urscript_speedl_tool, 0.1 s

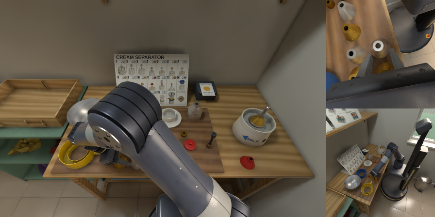R -147 619 273, 56 83 -1, 0 0 -100, 44. Base. Head 0 48. Camera 680, 0 74 67, 100 0 0

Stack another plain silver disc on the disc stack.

speedl(in_tool([-0.054, -0.007, 0.087, 0.00, 0.00, 0.00]), a=5)
rq_move(153)
set_base([0.000, 0.000, 0.00])
set_head([0.00, 0.00])
